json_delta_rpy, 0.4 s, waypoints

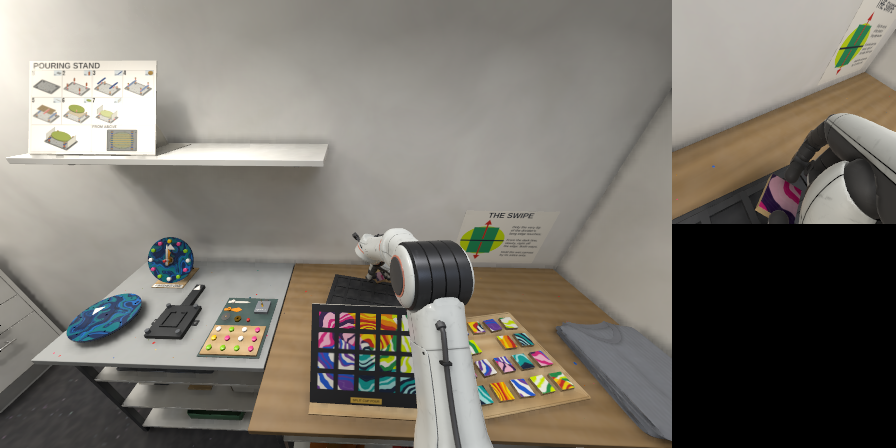R 777 -13 92, 20 15 -97, 44 -89 -5, 23, tips 24 37 155, 24 97 157, 9 64 89, -14 61 80, -31 59 73. Base. Camera 33 159 792, 87 2 -50, 3 -100 0

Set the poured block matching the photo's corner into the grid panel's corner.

{"arm": {"position": {"x": 24.4, "y": 94.3, "z": -20.1}, "rotation": {"roll": 1.9, "pitch": -1.1, "yaw": -21.0}, "grip": 0.05, "thumb": {"thumb_x": 0.8, "thumb_y": 9.8, "thumb_z": -3.2}, "index": {"index_x": 1.1, "index_y": -9.1, "index_z": -3.2}, "middle": {"middle_x": 0.0, "middle_y": -1.0, "middle_z": 0.5}, "ring": {"ring_x": -0.6, "ring_y": -0.1, "ring_z": 0.2}, "little": {"little_x": 0.5, "little_y": 0.0, "little_z": 0.1}}, "base": {"forward": -0.1, "left": 0.3, "turn_left": 0.0}}
